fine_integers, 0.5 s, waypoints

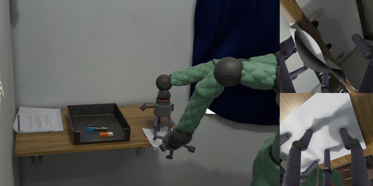R 618 80 862, 0 0 -100, 70 -71 0, 61. L 565 135 833, 57 -61 -56, -39 40 -83, 102. Camera -119 1610 1591, 47 -83 -30, -86 -50 4
61835,7974,86151,-29066,-11906,-21,6106,56481,13470,83314,-9362,23266,-12460,10200

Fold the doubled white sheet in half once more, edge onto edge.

61692,7953,85574,-29101,-11799,11,6092,56572,13472,82929,-9373,23254,-12380,10200
